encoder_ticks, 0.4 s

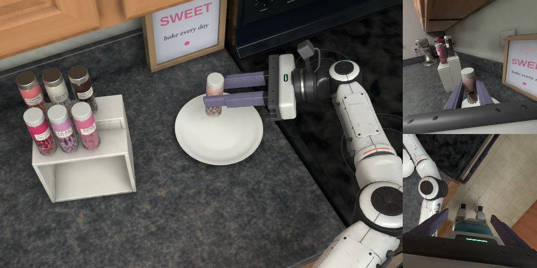R joints 152 0 -102 73 -28 100 -108, 300 55 361, 0 0 -100, 0 -100 0, 128. L joints 89 -10 99 51 9 79 96, 467 597 158, -51 82 -26, 85 52 0, 32. Torso joints 369. Camera -55 238 942, 45 33 -83, 60 -80 1
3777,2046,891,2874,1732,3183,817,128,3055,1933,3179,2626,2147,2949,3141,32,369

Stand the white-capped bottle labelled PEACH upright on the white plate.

3777,2045,892,2874,1732,3184,817,128,3007,1946,3180,2571,2166,2938,3172,28,369
